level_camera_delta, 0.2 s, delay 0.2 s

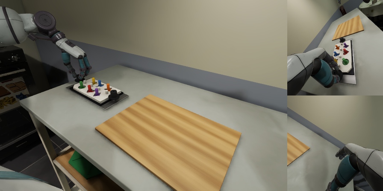R 388 131 98, 0 100 1, 60 0 80, 119, tips 21 -14 152, 30 130 154, 6 130 155. L -315 303 700, 0 100 0, -99 0 13, 16, tips 22 -40 153, 34 -75 154, 8 -78 154. Camera 362, 1 51 86, 100 -3 0

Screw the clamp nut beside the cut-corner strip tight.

R500500500t500500500i500500500m500500500 L500502501500500500503t500501500i500498500m500498500
